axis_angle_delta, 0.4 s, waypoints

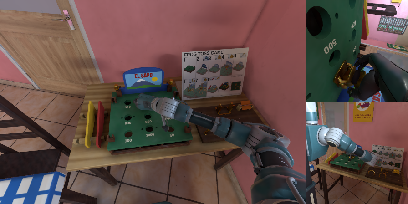R 608 -41 113, 83 -11 -55, 9 99 -6, 57, tips 15 11 124, 24 85 125, 7 82 126, -10 41 59, -22 40 53. Base. Head -8 50. Camera 130 -14 671, 64 -9 -77, -14 -99 0

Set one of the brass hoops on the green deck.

position: 0.0 -0.1 0.2; gripper: 6.0; thumb: 0.0 -0.3 0.0; index: -0.1 0.0 0.0; middle: 0.0 0.2 0.0; ring: 0.0 -0.1 0.6; little: 0.1 -0.1 0.4
base: 0.0 0.0 0.0
